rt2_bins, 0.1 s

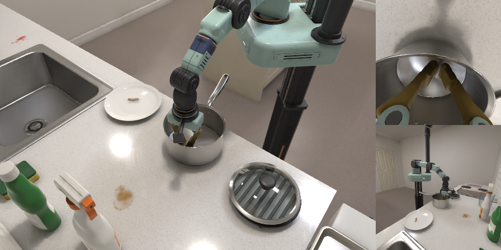R 339 278 44, -1 0 -100, 85 -53 0, 6. Camera 378 806 666, -6 -69 -72, -100 9 -1

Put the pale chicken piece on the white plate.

0 128 128 128 128 128 128 255
